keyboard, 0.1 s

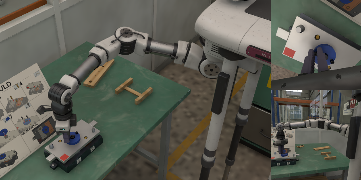R -264 1046 951, -2 100 -1, -5 1 100, 9. Base. Camera 1935, 0 64 76, 100 0 0

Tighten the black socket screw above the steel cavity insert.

> s1 q11 z15
